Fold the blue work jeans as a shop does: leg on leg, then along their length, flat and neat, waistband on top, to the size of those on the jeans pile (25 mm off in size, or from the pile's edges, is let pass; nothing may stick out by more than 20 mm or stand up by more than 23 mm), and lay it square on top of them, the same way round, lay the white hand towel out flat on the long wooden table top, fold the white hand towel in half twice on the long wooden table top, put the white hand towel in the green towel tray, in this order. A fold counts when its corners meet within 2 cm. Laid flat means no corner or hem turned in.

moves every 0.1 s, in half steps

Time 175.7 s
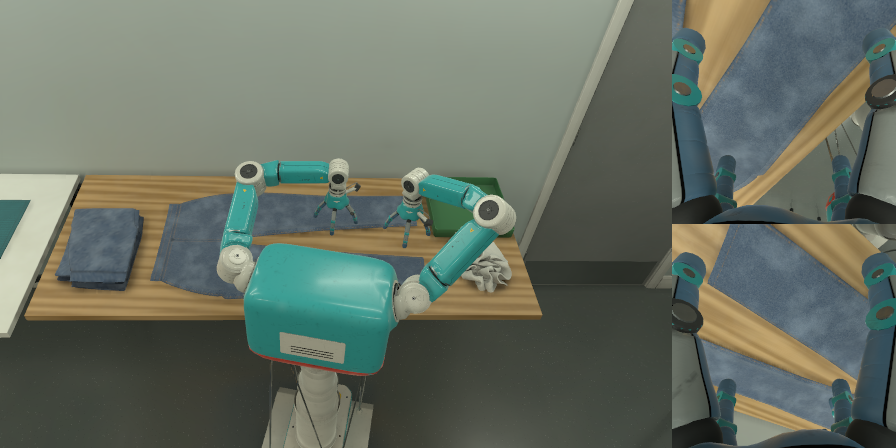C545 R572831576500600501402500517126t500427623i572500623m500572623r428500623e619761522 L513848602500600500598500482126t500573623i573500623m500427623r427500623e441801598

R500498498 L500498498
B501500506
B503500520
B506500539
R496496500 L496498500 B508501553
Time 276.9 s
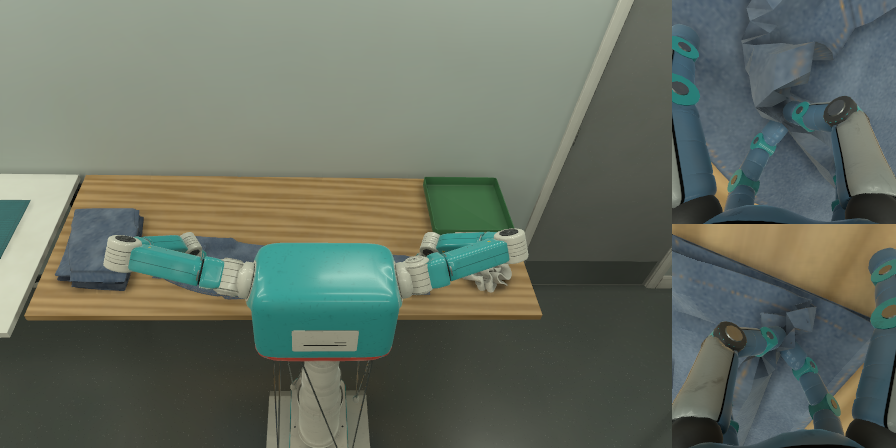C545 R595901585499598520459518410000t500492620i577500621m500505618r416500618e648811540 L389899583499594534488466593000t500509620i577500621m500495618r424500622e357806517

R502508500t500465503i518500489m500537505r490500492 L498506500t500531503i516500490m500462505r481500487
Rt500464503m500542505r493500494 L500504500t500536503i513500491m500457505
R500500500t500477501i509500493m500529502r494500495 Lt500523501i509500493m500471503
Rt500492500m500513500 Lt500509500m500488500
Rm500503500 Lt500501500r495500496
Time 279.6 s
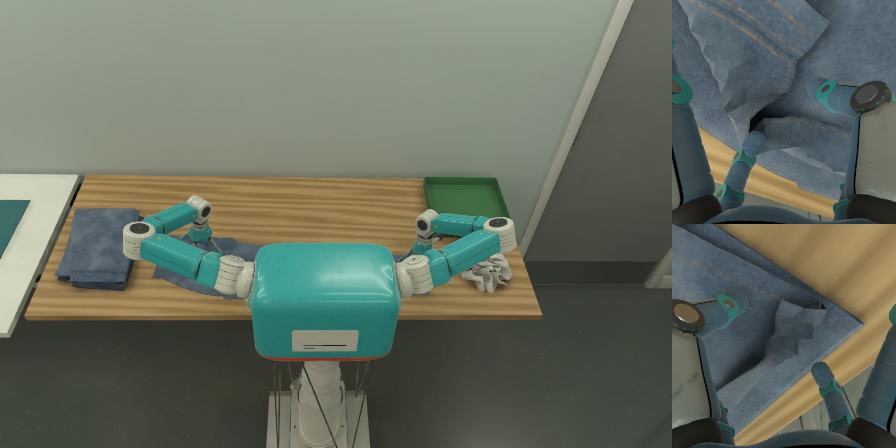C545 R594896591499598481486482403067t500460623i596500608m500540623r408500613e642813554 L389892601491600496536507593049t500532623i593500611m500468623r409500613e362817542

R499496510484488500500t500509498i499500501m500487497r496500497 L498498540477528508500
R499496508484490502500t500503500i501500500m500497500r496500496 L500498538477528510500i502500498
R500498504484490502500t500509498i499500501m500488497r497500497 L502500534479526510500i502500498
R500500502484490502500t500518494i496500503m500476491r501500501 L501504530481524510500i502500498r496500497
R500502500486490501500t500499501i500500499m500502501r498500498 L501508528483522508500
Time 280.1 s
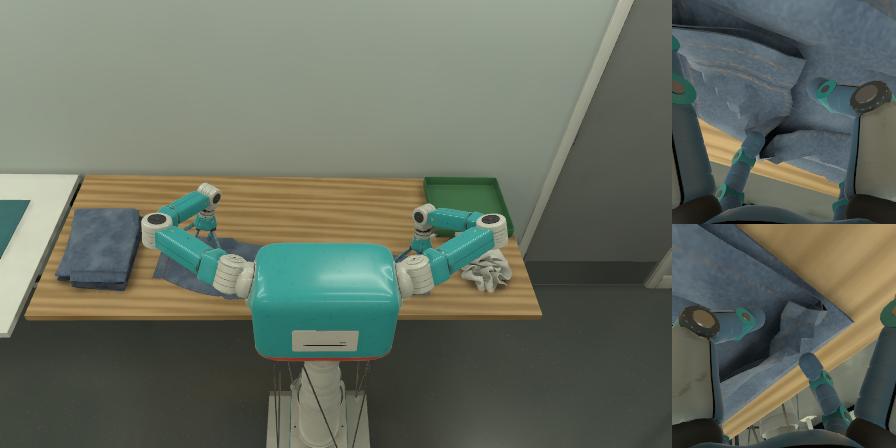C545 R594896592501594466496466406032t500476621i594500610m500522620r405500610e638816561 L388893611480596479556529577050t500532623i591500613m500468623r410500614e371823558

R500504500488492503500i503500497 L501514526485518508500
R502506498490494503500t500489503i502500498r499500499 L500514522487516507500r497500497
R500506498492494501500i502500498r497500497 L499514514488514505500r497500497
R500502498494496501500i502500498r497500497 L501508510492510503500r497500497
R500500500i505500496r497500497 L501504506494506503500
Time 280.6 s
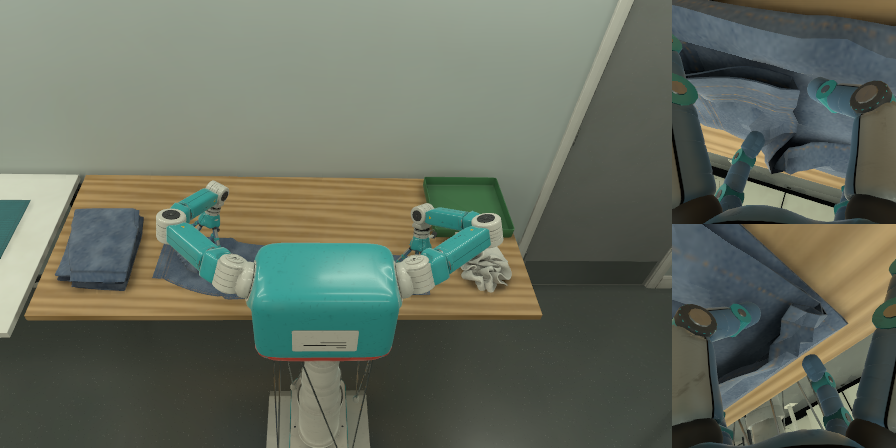C545 R594898592501591459502459409049t500468623i591500613m500531623r406500610e636819564 L388896616472592471564540565050t500532623i590500614m500468623r407500612e379827567

Rr497500497 L500500502
R500498498
hold
L500498498
hold
R500498498 L498500498
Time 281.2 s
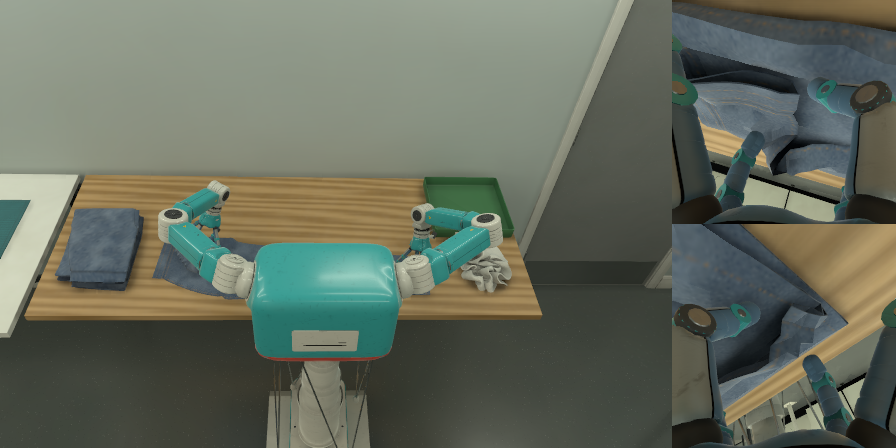C545 R594898592501591458502458409050t500468623i596500609m500531623r406500611e636819564 L388897617470591470565542563050t500532623i590500614m500468623r407500611e379828568

R500500498 L494500499
R498502498 L490502497
R498504498 L488504497
R498504496 L486508497
R497504494498500500500 L484508498
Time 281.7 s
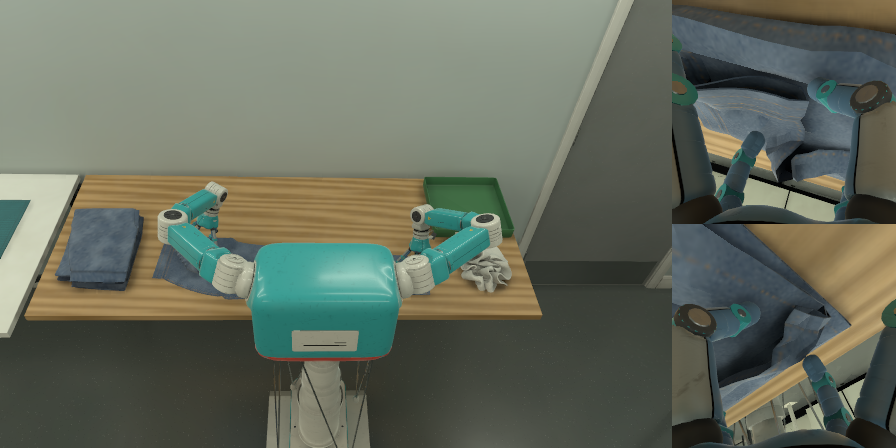C545 R593899592501591458502458409050t500468623i596500609m500531623r406500611e636820564 L386899616470591470565542563050t500532623i590500614m500468623r407500611e379828567

R497504494 L484506498
R497502494 L483504496
R499500488 L485504493
R500498484e504492496 L487504489500500502500
R502498478 L488502483
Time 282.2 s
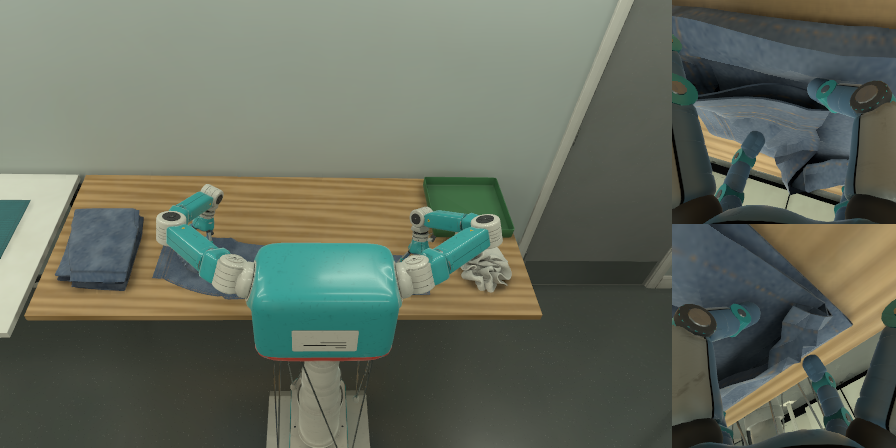C545 R593901590501590457502457410050t500468623i596500609m500531623r406500611e636820564 L382901615470591470565542563050t500532623i590500614m500468623r407500611e378829566

R501498476 L488502479
R501498476 L490500479
R502496478 L494498481
R502496480 L494496483
R502498484 L494496483
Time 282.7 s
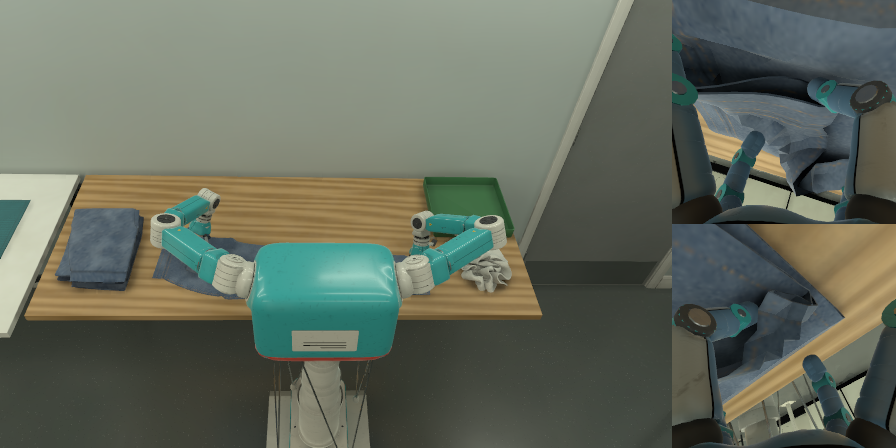C545 R593901584501590457502457410050t500468623i596500609m500531623r406500611e638818561 L379901611470591470565542563050t500532623i590500614m500468623r407500611e374828562

R501498486 L496496484
R501496488 L499496486
R501496492 L499496490
hold
R502498498 L500498496
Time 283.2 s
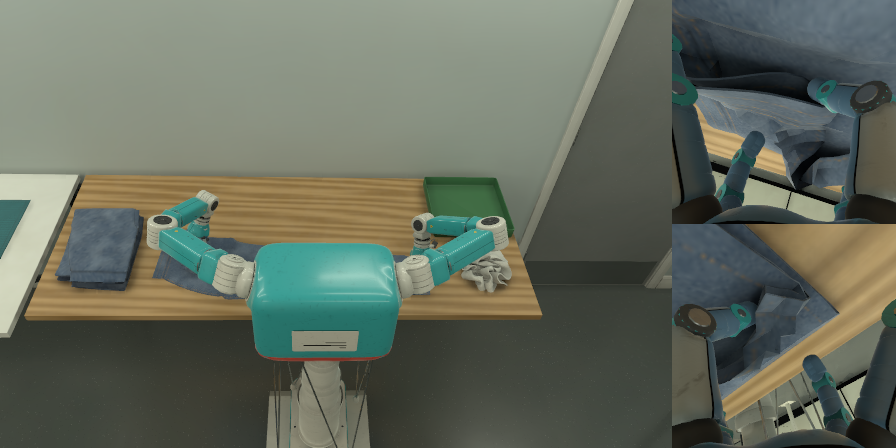C545 R593900582501590457502457410050t500468623i596500609m500531623r406500611e639818560 L378901608470591470565542563050t500532623i590500614m500468623r407500611e372827560

hold
hold
hold
Rt500502500m500497500r498500498 L500498500504500498500t500499500i507500494m500501500r498500498
R500496500t500508498i499500501m500488496r499500499 L500498498506500495500t500496500i506500495m500504500r497500497
R500494500t500504500i500500499m500496500r498500498 L500498498507500493500t500492497i504500496m500511497r498500498
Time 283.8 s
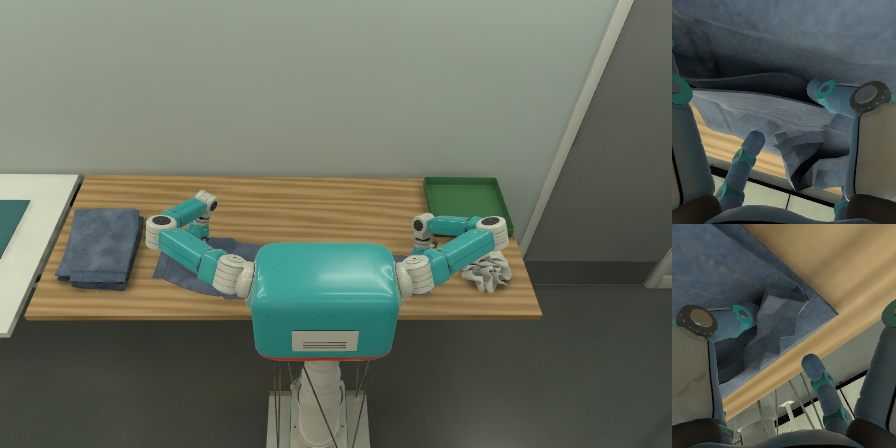C545 R594900582501590457502457410044t500471623i596500609m500528622r406500611e639818559 L378901608471592472565540564048t500531623i594500611m500469623r407500612e371827558

Rt500506498i499500500m500491497r498500498 L500500498507500493500t500496500i503500498m500503500r496500497
R500496500t500515494i498500502m500479491r500500499 L500500496505500493500t500496499m500505499
R500496502t500502501i503500498m500498501r497500497 L500500498505500493500t500488496i497500502m500516494r499500499
R500494502t500499503m500503504 L500498498505500493500t500496501i501500499m500503501r498500498
Rt500497504m500506505 L500498498507500493500t500499502m500500502
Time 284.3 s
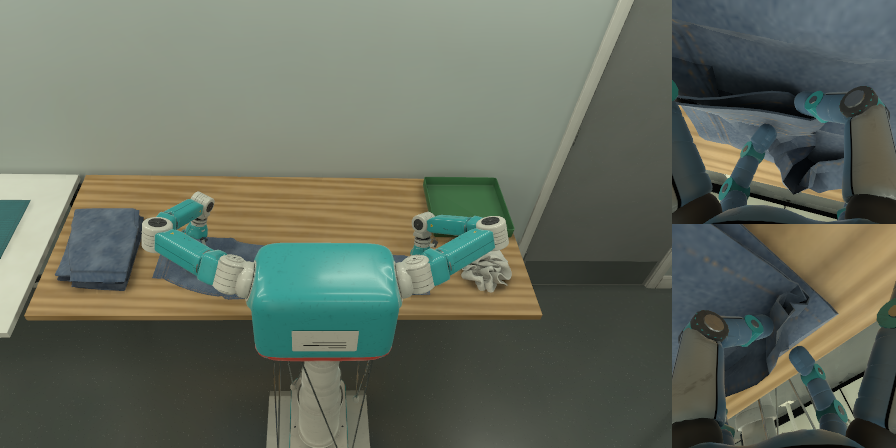C545 R594900583501590457502457410025t500479622i594500611m500517621r408500612e639818560 L379902608477595477567532566022t500519621i594500610m500483620r405500610e369826555

R500496500t500502501m500501502 L498500498507500493500t500500502m500498503
R500496500502500500500t500504498i502500498m500495498 L500500498505500493500t500492497i500500501m500511496r501500501
R500496502t500514493i499500500m500479489r498500498 L500500498505500493500t500479488i496500503m500529482r505500504
R502496502t500504501i502500498m500496501r496500496 L500498498508500495500t500471479i495500504m500539467
R502494500t500500503m500501503 L500498496508500495500t500477483i493500506m500530474r505500504
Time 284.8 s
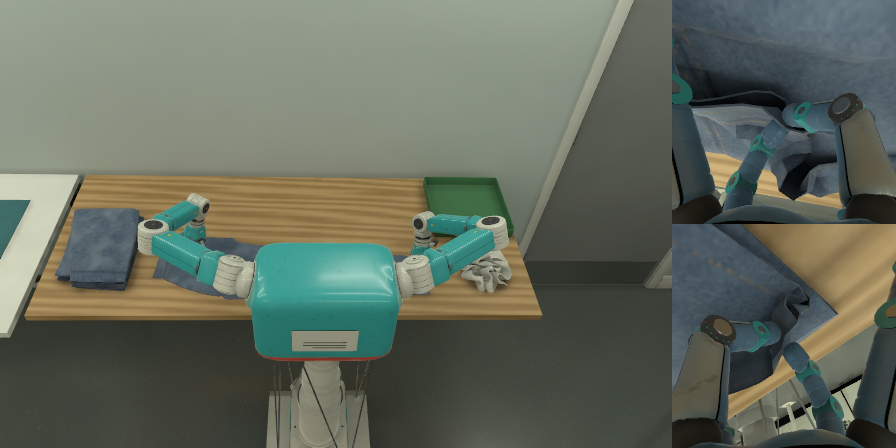C545 R594899583501591458502458409008t500487619i593500612m500509618r408500612e639817559 L378903608482597482569525568000t500508617i593500611m500496615r406500611e367825552

Rt500498504m500505505 L500500498505500493500t500482487i495500504m500524479r505500504
R500496500t500502499i503500497m500498499 Li497500502r505500504
Rt500510495i500500499m500486493r498500498 Lt500480485i497500502m500525477r506500504
Rt500501500i502500498m500501501r496500496 Lm500526477r506500504
Rt500501502i504500497m500501503 L500496498t500478484i497500502m500527477r506500504
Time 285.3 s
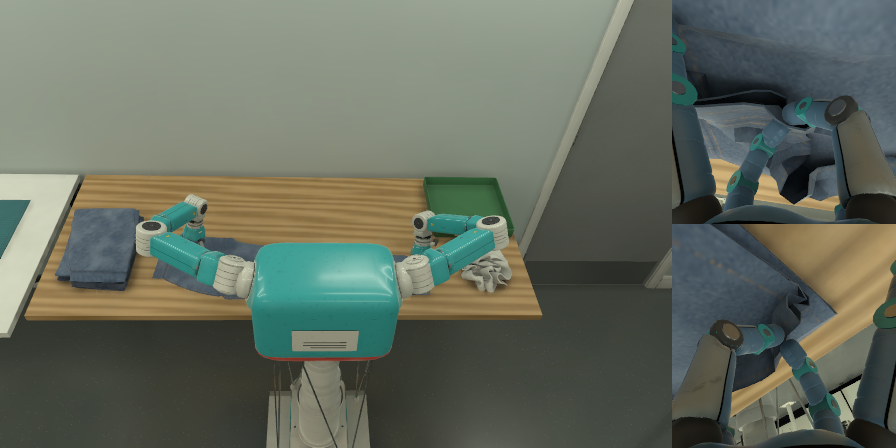C545 R594899583501591458502458409002t500491620i592500612m500506619r408500612e639817559 L378903608485598485570521569000t500508619i586500617m500496616r414500616e366825551

Rt500500503m500502504 Lt500477483m500528475r506500503
Rt500503501m500497501 Lt500476482m500529474
Rt500505500m500495500 Lt500475480m500530472
Rt500506500m500494500 Lt500474479m500531470r504500502
Rt500505500m500493502 Lt500474478m500531469r504500502
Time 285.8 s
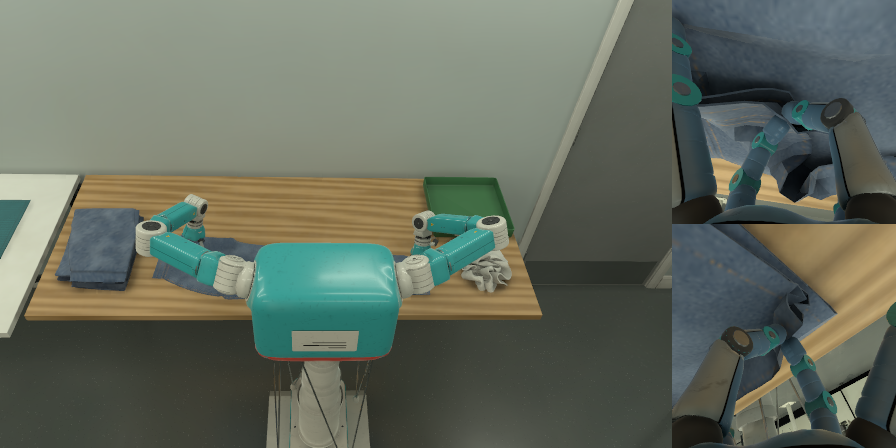C545 R594899583501591458502458409000t500494624i596500609m500506624r408500612e639817559 L378903607485598485570521569000t500507621i583500619m500497618r421500620e366825551

Rt500506500m500493501 Lm500531468
Rt500507499m500493499
Rt500510494i499500501m500484492r497500497
Rt500522483i497500503m500463474r499500499
Rt500531472i495500504m500450452r501500501
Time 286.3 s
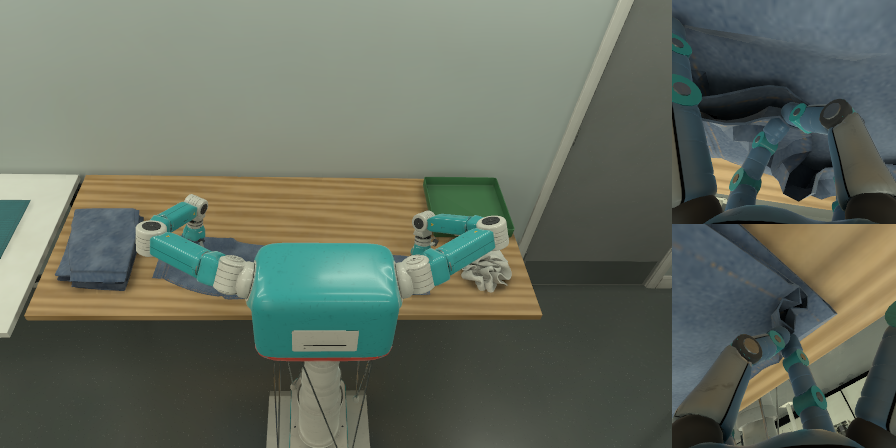C545 R594899583501591458502458409000t500497624i596500609m500504627r408500612e639817559 L379903607485598485570521569000t500507621i583500619m500497618r424500622e366825551

Rt500532470i494500505m500449445r503500503
Ri495500504r504500503
Ri495500504r504500503
Ri495500504r504500503
Ri495500504
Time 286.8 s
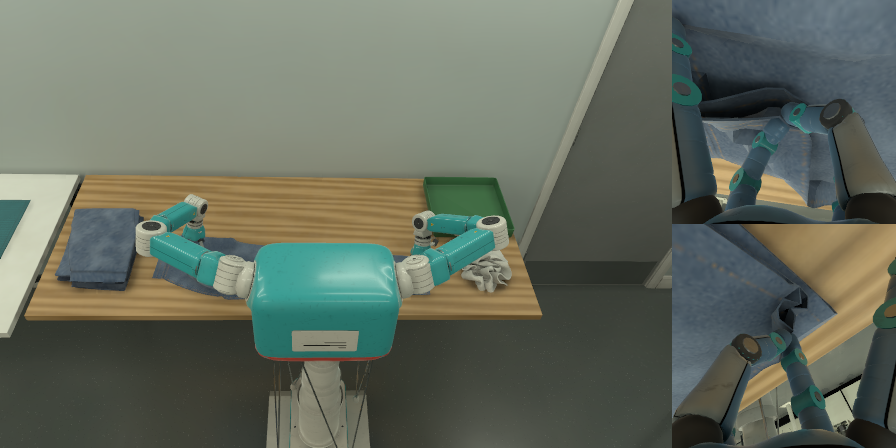C545 R594899583501591458502458409000t500498623i588500615m500504627r413500616e639817559 L378903607485598485570521569000t500507621i583500619m500497618r425500622e366825551

Ri497500502
hold
Ri499500500
Ri498500501
Ri497500502
Ri496500502
hold
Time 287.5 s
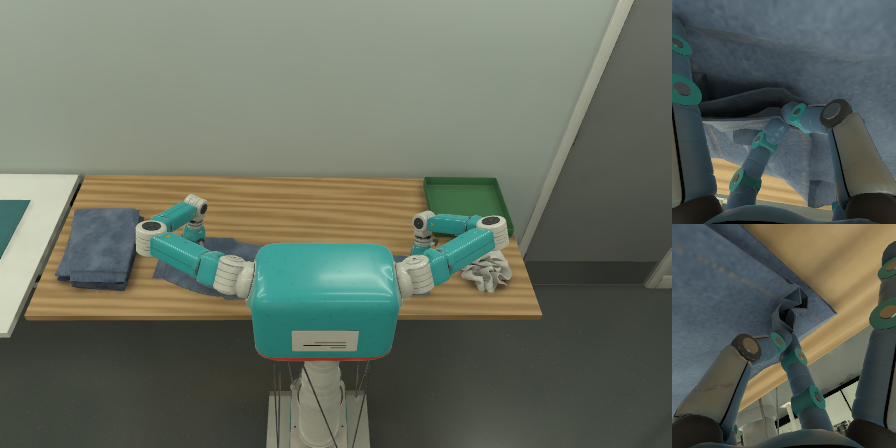C545 R594899583501591458502458409000t500498623i582500619m500504627r415500618e639817559 L378903607485598485570521569000t500507621i583500619m500497618r424500622e366825551

Ri498500501
Ri498500501
Ri497500501
Ri498500501
Ri498500501
Ri498500501
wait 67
R500498496 L500492498502500500500
R502498496502500500500 L498488496504500498500
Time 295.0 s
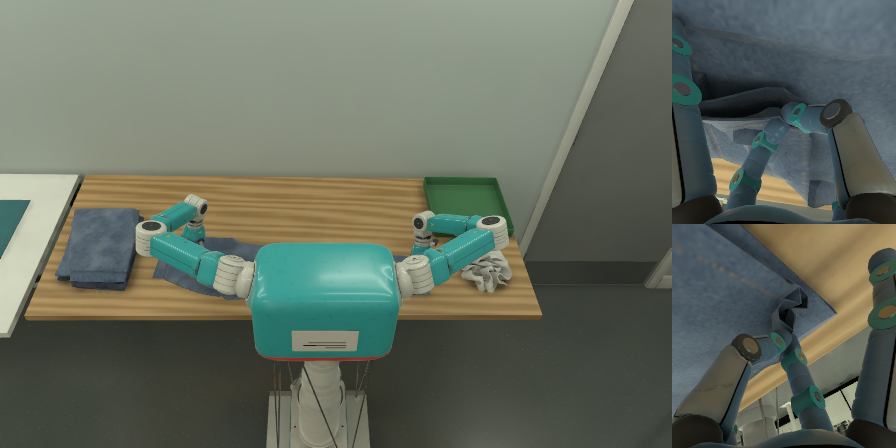C545 R594899583501591458502458409000t500498623i576500622m500504627r415500618e639817559 L378902607485598486570521569000t500507621i583500619m500497618r425500622e366825550

R501498494504500500500 L493480493504500496500
R501498490506500501500 L491474491506500495500
R501498488508500501500 L487468487507500493500
R503496486508500501500 L484466484507500493500
R503496486510500501500 L480470480507500491500
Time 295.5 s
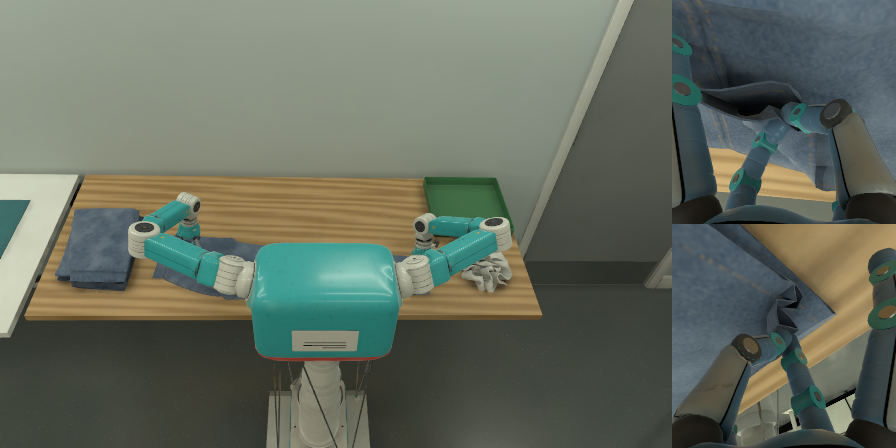C545 R594899581501593462503462407000t500498623i576500622m500504627r415500618e641816556 L376897606490599490570514570000t500507621i583500619m500497618r425500622e363820544

R503498486510500499500 L478474478509502491500
R503500486510500499500 L471476475511500491500
R502502484512500501500 L467480471511500489500
R502502484512500501500 L464484468511500489500
R502500484512500501500 L462486466513500489500
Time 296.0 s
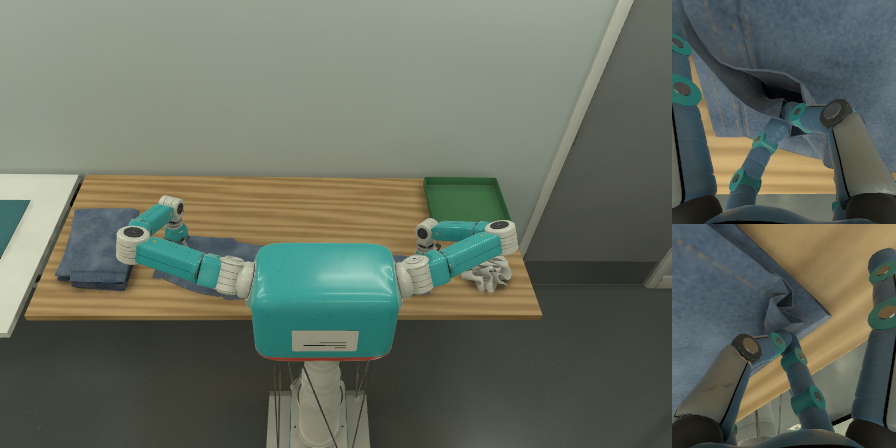C545 R595900577501596473503473404000t500498623i576500622m500504627r415500618e644814551 L368891599500600500571500570000t500507621i583500619m500497618r425500622e359813531

R503502486512500501500 L464490466511500487500
R503502486510500501500 L466494465511500487500
R503502488510500501500 L466500467513500489500
R503502490512500501500 L467508469513500489500
R503502490512500501500 L469514469513500489500
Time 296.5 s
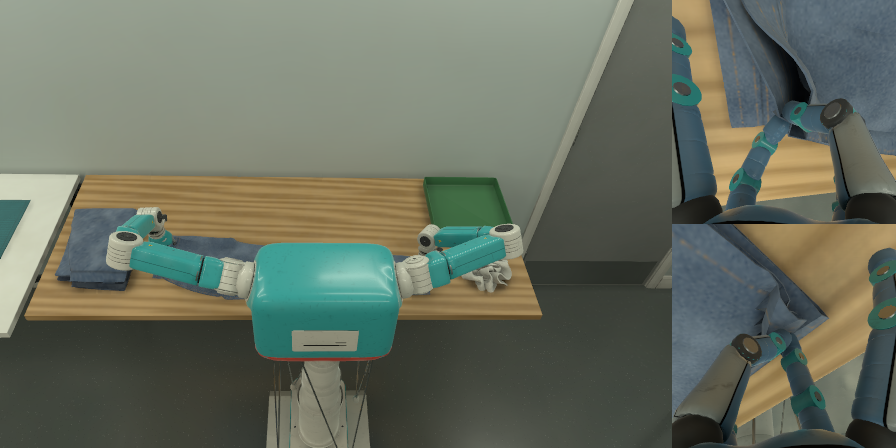C545 R596901575500599484503484401000t500498623i576500622m500504627r415500618e646812545 L359891590511599511571484569000t500508621i583500619m500497618r425500622e358806520

R503502488510500501500 L471518471513500487500t500473477
R503504488510500499500 L473520473511500487500
R503504490510500499500 L477522476511500489500
R503504490510500501500 L482522480511500491500
R503504488512500501500 L484522484511500491500
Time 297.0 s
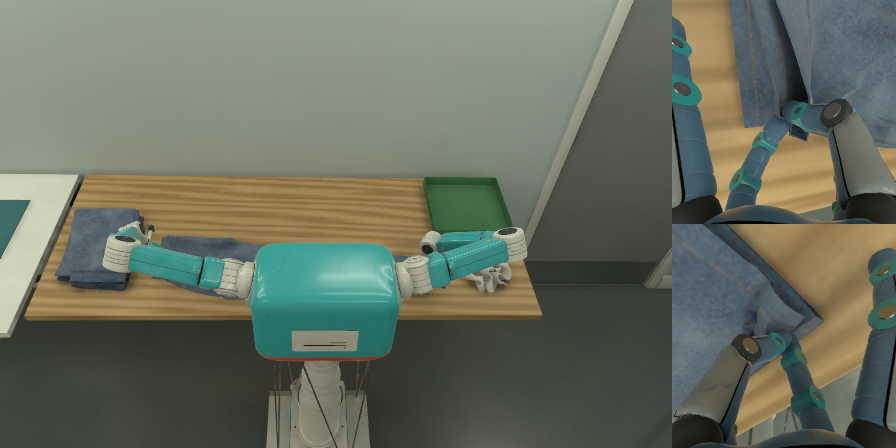C545 R596903572500600493503493400000t500498623i576500622m500504627r415500618e648811541 L352897584522595521568470567000t500508621i583500619m500497618r425500622e357804515

R503502488510500501500 L489518487509500493500
R501502492508500501500 L491516489505500493500
R502502496 L495512492504500496500
R500500496502500500500 L498508496504500498500
R500498496502500500500 L500502498
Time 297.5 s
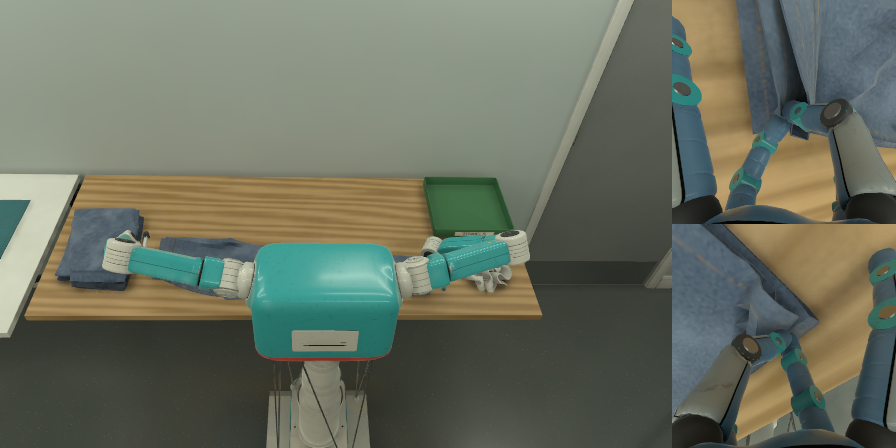C545 R597904571500600500503500400000t500498623i576500622m500504627r415500618e648811538 L350901582526593527566463565000t500508621i583500619m500497618r425500622e357806515

hold
hold
hold
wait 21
Rt500530472m500451449 L500500498t500474477m500530469
Rt500520482i505500497m500461465r497500498 L500504498t500481485i504500498m500522481r495500497
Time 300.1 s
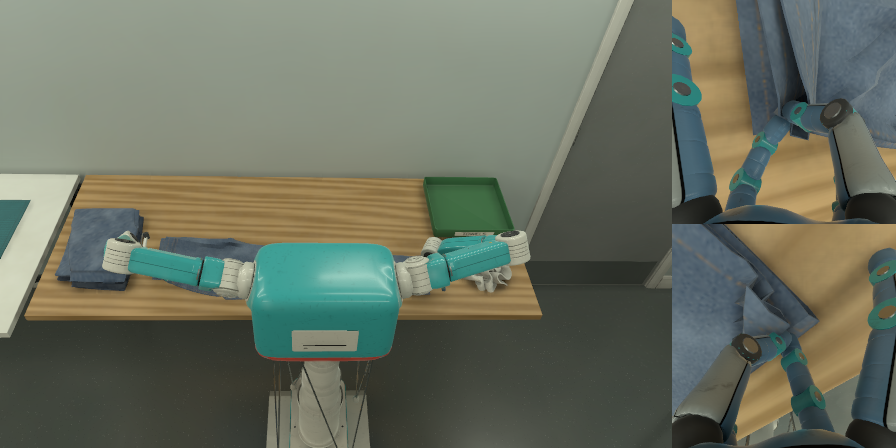C545 R597904570500600500503500400000t500498623i576500622m500504627r415500618e648811538 L350901582526593527566462565000t500508621i583500619m500497618r424500622e357806515

Rt500498496i512500493m500482485r496500497 Lt500499497i506500496m500501498r487500493
Rt500481501i515500491m500509495r491500493 Lt500512501i511500491m500483504r485500491
Rt500482501i514500491m500519497 Lt500514502m500480505
Ri510500492r493500494 Lt500513502m500480505r490500492
Ri506500495r494500495 Lt500505501m500491502
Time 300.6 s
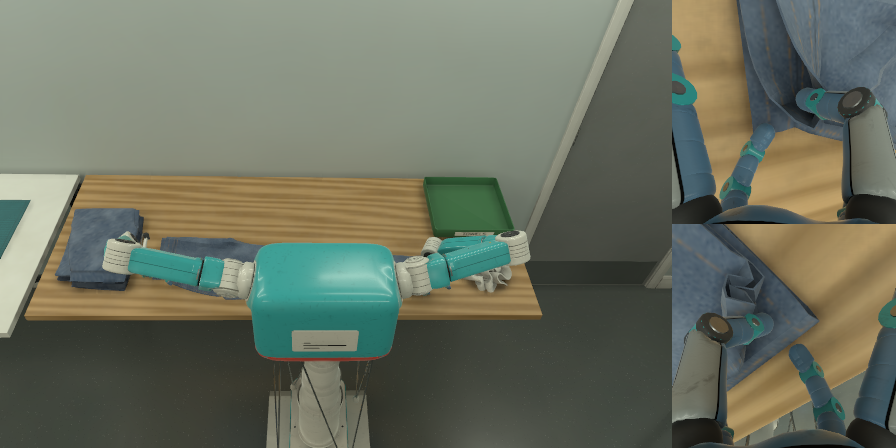C545 R597904570500600500503500400025t500479623i594500611m500517623r408500612e648811538 L350902582526593527566462565030t500522623i591500613m500479623r407500611e357807515

Rr497500497 Li505500496m500498501
Ri503500497r497500497
Rr498500498 Lt500499500i505500496
Ri503500497
Ri502500498
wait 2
R502498498i502500498 L498498498
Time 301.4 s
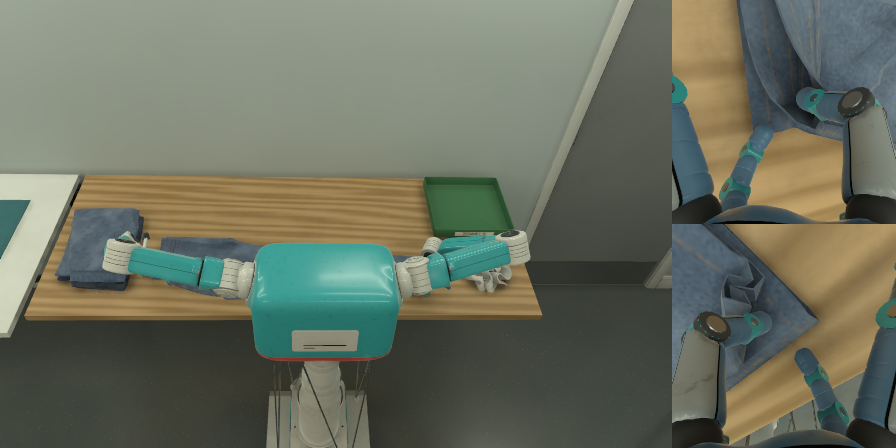C545 R597904570500600500503500400030t500478623i593500611m500521623r404500608e648811538 L350902582526593527566462565030t500522623i595500609m500478623r404500609e357807515

R501498494 L493498495
R501496490 L487496491
R501492490i502500498 L483494488500500498500
R503488490 L478492486
R503484492i502500498 L478488484
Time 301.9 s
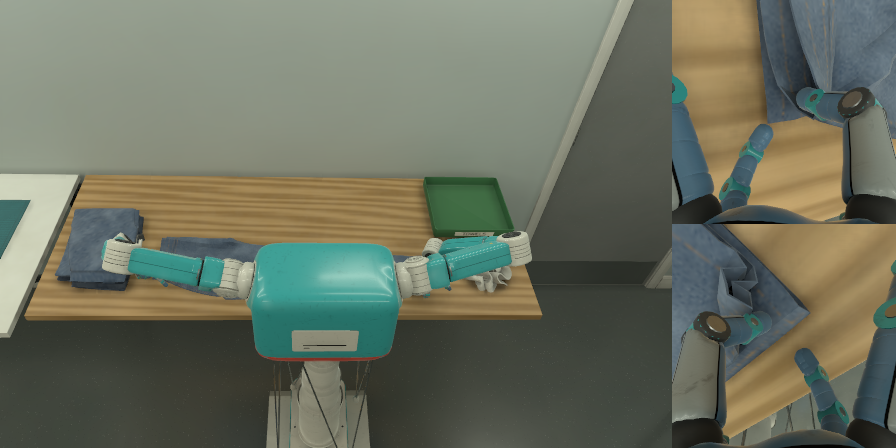C545 R597902568500600500503500400030t500478623i592500612m500521623r404500608e649809536 L346901579527592527566462565030t500522623i595500609m500478623r404500609e357806515

R502478498i504500496 L480484484
R500472502 L482482484
R499466508 L486476485498500500500
R498460516 L489468487
R500462520 L495464494496500504500
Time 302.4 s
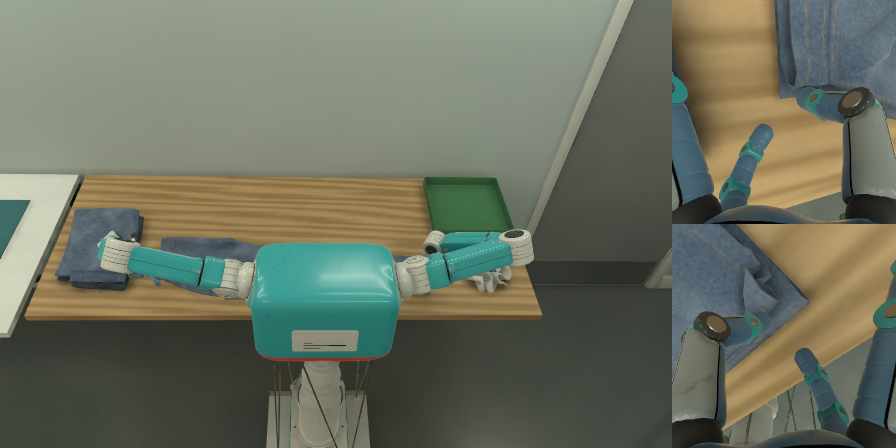C545 R597895570500600500503500400030t500478623i592500612m500521623r404500608e649805533 L342896576527593526566463565030t500522623i595500609m500478623r404500609e358803513

R501468524 L502466500493500509500
R497470528 L510464503489500511500
R496472535 L515462505487500511500
R496476539 L519462506485500514500
R496478539 L523464508487500513500
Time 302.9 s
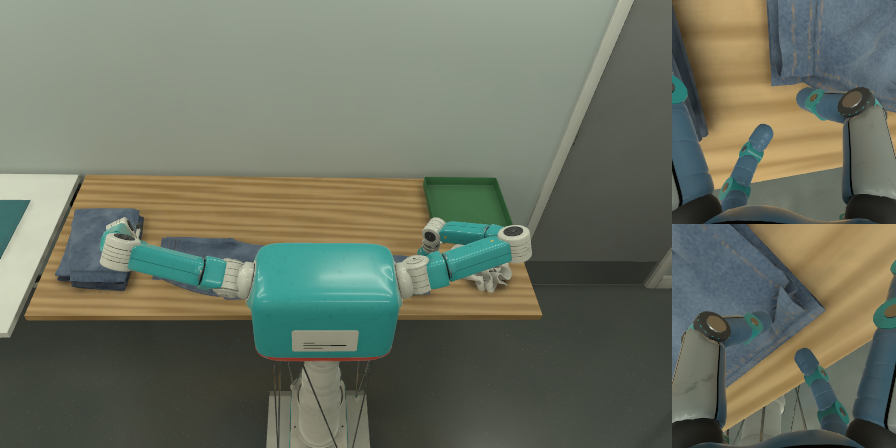C545 R597887579500600500503500400030t500478623i592500612m500521623r404500608e648804536 L345886576516597515569478568030t500522623i595500609m500478623r404500609e359797511

R496482535 L523466508489500511500
R495486531e492498523 L521472508493500509500
R496490523 L517480506494500505500
R497494514 L511486505496500502500
L506492501
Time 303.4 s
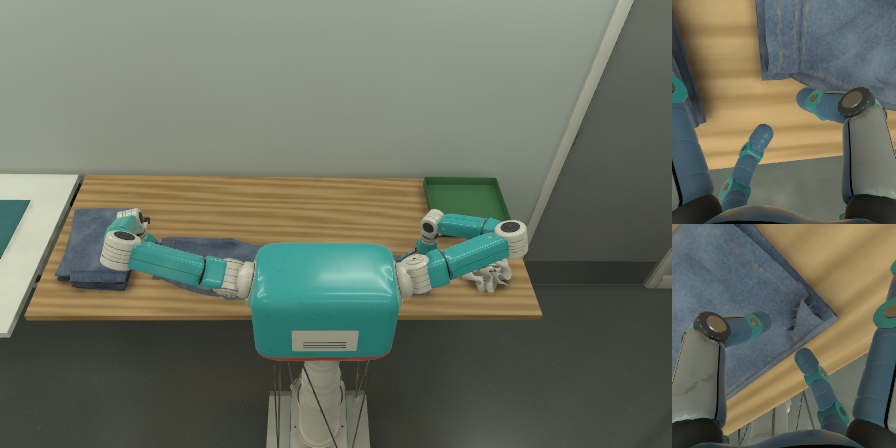C545 R596885586500600500503500400030t500478623i592500612m500521623r404500608e647804541 L349881578510599510571486569030t500522623i595500609m500478623r404500609e360795510

R500496502
hold
hold
R500500500500496500500t500496500m500504500 L500500502500502500500t500504500m500496500
R498500500500490500500t500488500m500512500 L503500506498504502500t500513500m500487500
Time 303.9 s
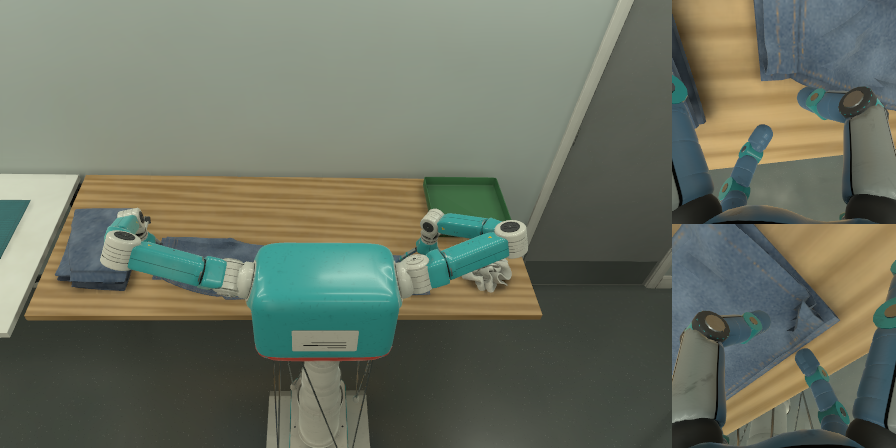C545 R596884586500600500504500400031t500477623i592500612m500522623r404500608e646804541 L350881578510599510571486569031t500522623i595500609m500478623r404500609e360795511

R496502500500482500500 L505502510498508502500t500513500m500487500
R494502503500476500500 L505504512498512502500m500490500
R492504505500470500500 L506506515498516502500
R492506505500464500500 L508506519498518504500
R492508505500460502500 L508506519498518504500
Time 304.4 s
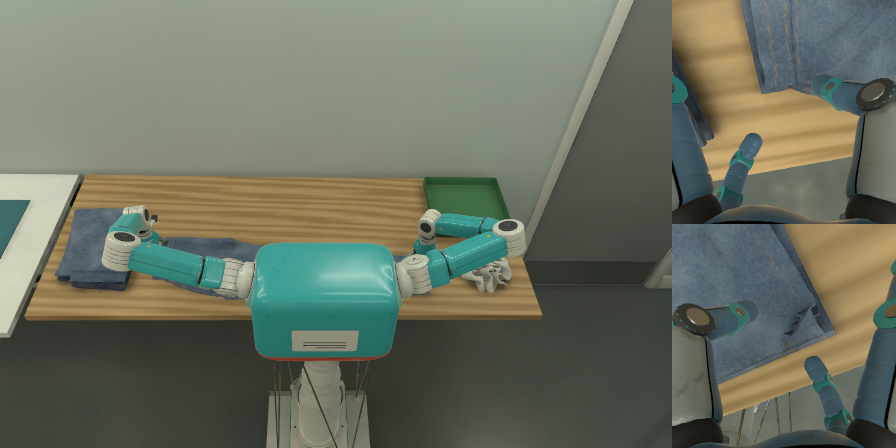C545 R594886587500600500532500405053t500466623i592500612m500533623r404500608e646806544 L352883583508599507580489559057t500535623i595500609m500465624r404500609e359799514

R492508505500460502500 L508508519500518504500
R492508505500462500500 L508508517498518504500
R494508505500462500500 L506506517498518504500
R494510505500462500500 L506508517498518502500
R494510503500462500500 L506508515498518502500
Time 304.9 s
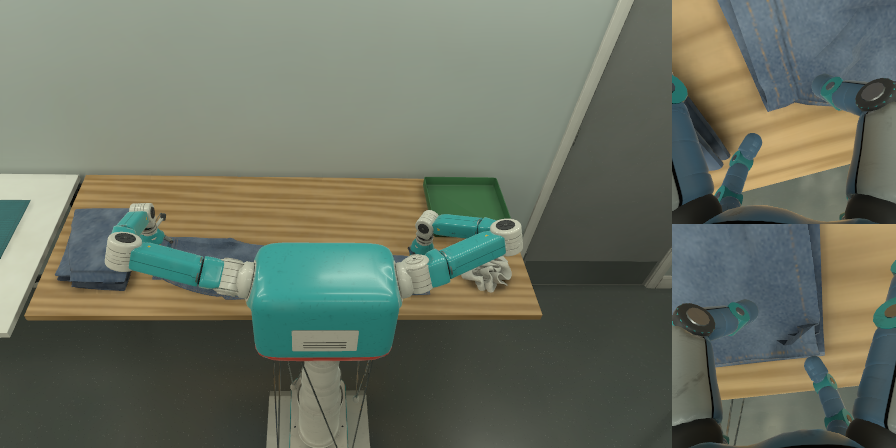C545 R592889589500600500563500423054t500466623i592500612m500533623r404500608e645808547 L353885588507600504589492544057t500535623i595500609m500465624r404500609e358805518

R494510501500460500500 L508508515498518504500
R496510502500460500500e495502511 L508506515498518504500
R496512502500462500500e495500511 L505506514498518504500e500510516
R496512502500462502500 L505508512498520504500
R496512500500462502500 L505508512498520504500
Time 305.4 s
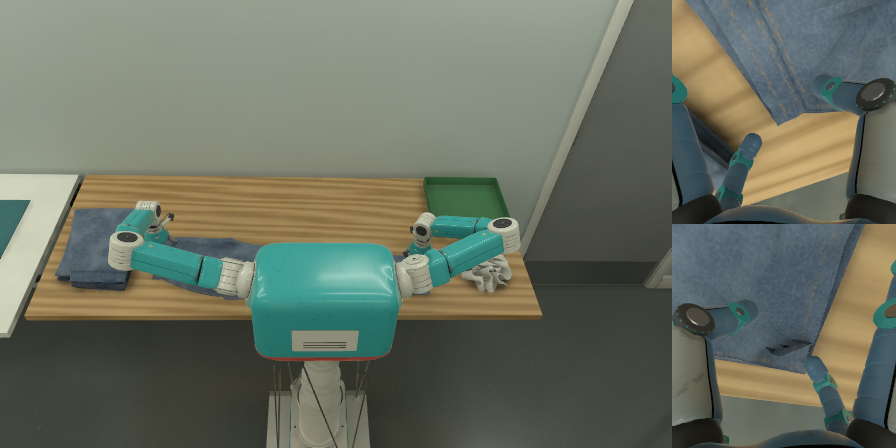C545 R591893589500600500587500451054t500466623i592500612m500533623r404500608e644809549 L355888592503600501596497528057t500535623i595500609m500465624r404500609e357809523

R498512500500462500500 L505510512498518504500
R498512500500462500500 L505508512498518504500
R498512500500462500500 L505508510498518502500
R500512498500466500500 L505508510500516502500
R500514498500470500500 L503506508500514502500
